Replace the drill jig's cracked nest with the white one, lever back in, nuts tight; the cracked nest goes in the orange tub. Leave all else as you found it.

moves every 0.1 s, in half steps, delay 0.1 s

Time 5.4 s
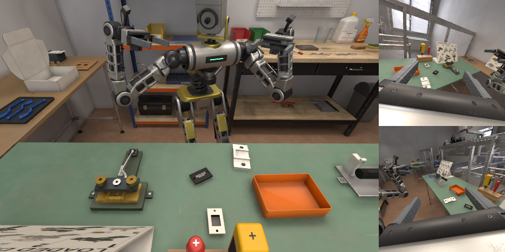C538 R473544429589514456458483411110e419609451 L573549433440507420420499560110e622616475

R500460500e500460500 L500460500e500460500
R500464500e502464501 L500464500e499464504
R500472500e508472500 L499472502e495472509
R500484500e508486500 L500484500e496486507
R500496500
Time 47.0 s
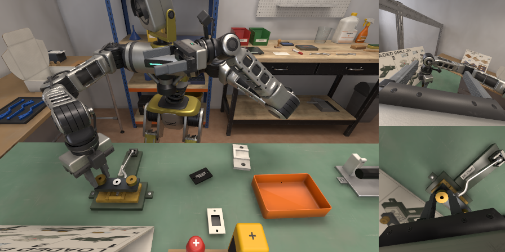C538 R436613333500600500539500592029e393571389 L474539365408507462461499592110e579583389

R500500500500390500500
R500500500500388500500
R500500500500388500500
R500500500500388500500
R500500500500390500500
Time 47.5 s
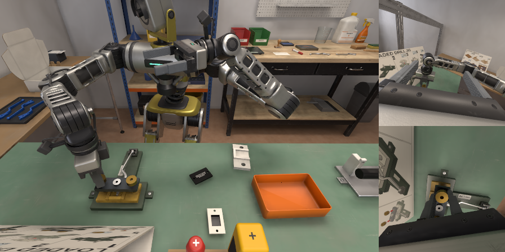C538 R436613333500600500443500582029e393569389 L474539365408507462461499592110e579583389

R500500500500390500500
R500500500500388500500
R499500502500388500500
R499500502500388500500
R499500502500388500500
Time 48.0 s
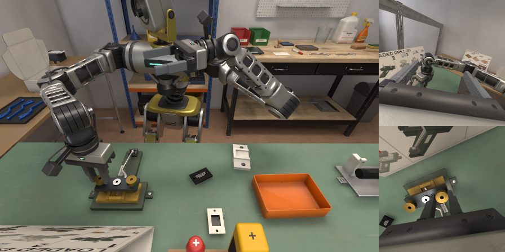C538 R436613332500600500400500505029e392568389 L474539365408507462461499592110e579583389

R500500500500390500500
R500500500500390500500
R499500502500388500500
R499500502500388500500
R499500502500388500500
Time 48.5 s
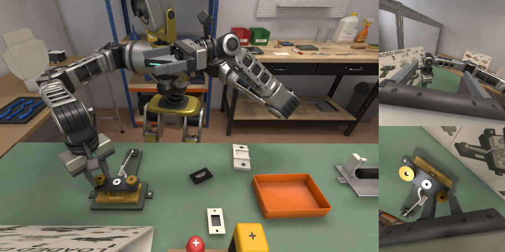C538 R436613333500600500452500412029e392566389 L474539365408507462461499592110e579583389

R500500500500388500500
R500500500500390500500
R500500500500390500500
R500500500500388500500
R500500500500388500500
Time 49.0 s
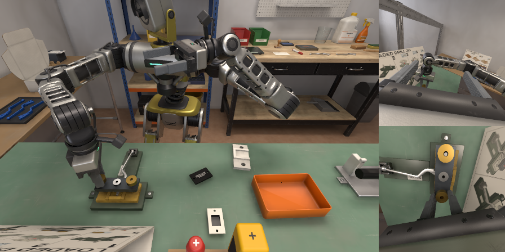C538 R436613333500600500549500413029e392565389 L474539365408507462461499592110e579583389

R500500500500388500500
R500500500500390500500
R500500500500390500500
R500500500500388500500
R500498500500396500500
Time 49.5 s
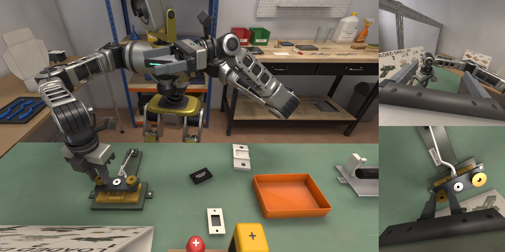C538 R436613333500600500600500496029e392565389 L474539365408507462461499592110e579583389

R500494500500434500500
R500488500
R500484500500496500500
R500486500
R500492500
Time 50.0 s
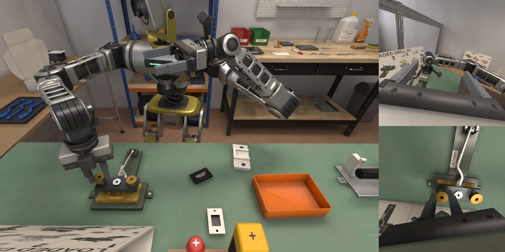C538 R436611333500600500593500535029e392563389 L474539365408507462461499592110e579583389

hold
hold
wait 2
R477500506500512500500 L494516492501504490460
R455500510500524500500 L488534484500508477460
R438502513500532500500 L483544478503510470460
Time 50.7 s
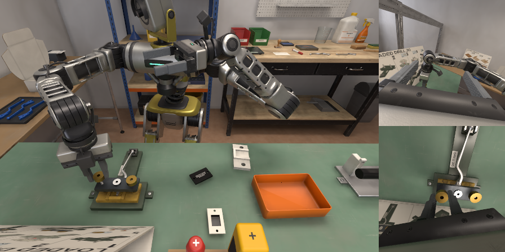C538 R433610333500600500595500530029e388563391 L473541364408512463463500593089e578582387

R433502516500536500500 L482548476501510467472
R430500517500538500500 L485552475502512465500
R428500517500538500500 L485552475502512465500
R429500515500538500500 L484550477502512465500
R429502515500538500500 L486550477502512465500
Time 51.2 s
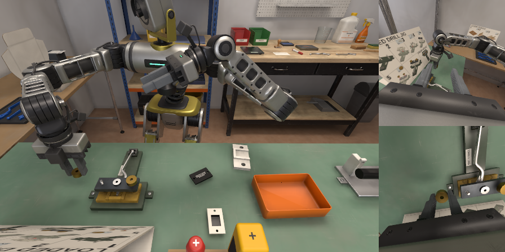C538 R415611337500600500600500497029e375564398 L469555357412540473475508596046e570579380

R430504517502538501500 L486550477504512466500
R433510516502536501500 L486550475502510465500
R442534512500530500500 L486550475502510465500
R455560510500524500500 L489550474502512465500
R476574505500514500500 L489548474502512465500
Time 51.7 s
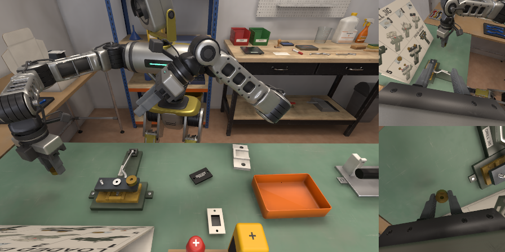C538 R398616341500600500594500466029e366568406 L465568351427567484489512599046e560575372

R491572502 L489548474502510465500
R500554500 L491548474502510465500
R502532501 L491548474502512465500
R500514500 L488546476501512467500
R500506500500500500513 L488546476501512467500
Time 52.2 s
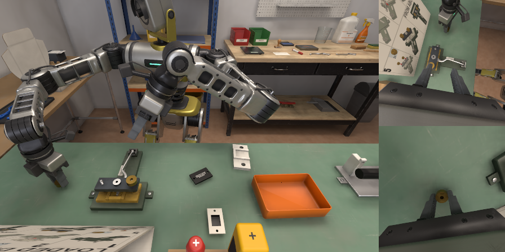C538 R396630342500600500593500462029e365573407 L462581344451587492504511599046e547570367

L489546474502510465500
L489546472502510465500
L491544474502512465500
L491544474501512467500
L491546474501512467500e439476495
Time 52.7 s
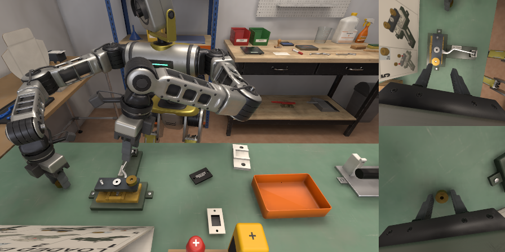C538 R396630342500600500592500462042e365573407 L460593337480598498517505598046e531566364

R500496500e500500500 L493550475501510469500e442476500
R500478500e497496503 L495548482500508477500
R500458500 L496544491500504487500
R500440500504508495500 L499526496
R502438501507516492500
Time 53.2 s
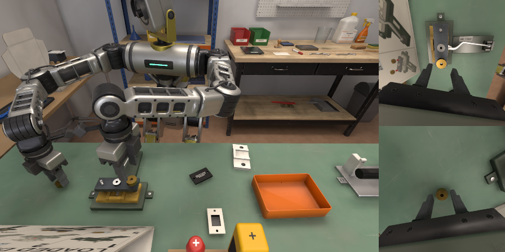C538 R396626342500600500593500462042e365572407 L458605333500600500525500597046e522564364

R504452499508522486500 L500502500
R504470499511526484500
R504480499511528483500
R504482499511530483500
R504482499511530483500
